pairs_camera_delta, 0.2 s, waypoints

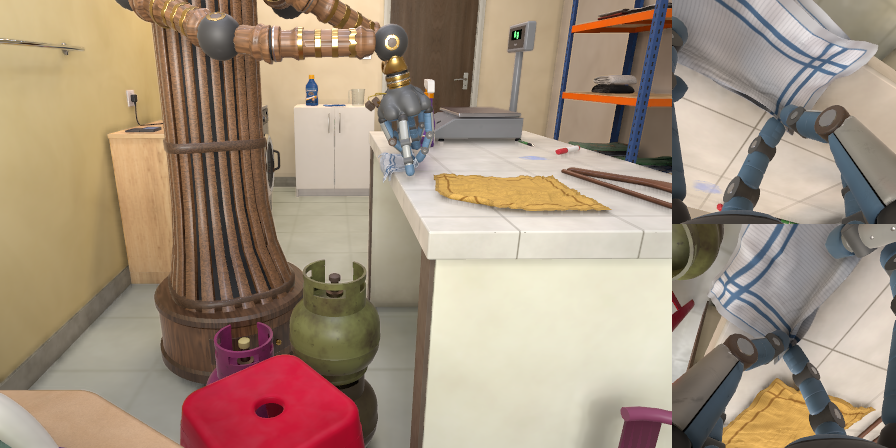R 200 -175 1182, 25 90 35, 94 -14 -30, 0, tips 0 -6 180, 116 0 177, -1 13 180, -116 0 177. L 223 -242 1384, 25 92 31, -93 14 33, 0, tips 0 9 179, 116 0 177, 1 -10 179, -116 0 177. Camera 1072, 0 -95 -31

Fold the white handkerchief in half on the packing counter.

R: position x=+33 y=+2 z=+1 rotation rx=+0.0 ry=+2.1 rz=-5.6 thumb thumb_x=+0 thumb_y=+26 thumb_z=-17 index index_x=+0 index_y=+0 index_z=+0 middle middle_x=+1 middle_y=-36 middle_z=-26 ring ring_x=-1 ring_y=+0 ring_z=+0 | L: position x=+33 y=+2 z=+1 rotation rx=-0.3 ry=+1.8 rz=-5.6 thumb thumb_x=+0 thumb_y=-25 thumb_z=-17 index index_x=+0 index_y=+0 index_z=+0 middle middle_x=-1 middle_y=+35 middle_z=-26 ring ring_x=+0 ring_y=+0 ring_z=+0
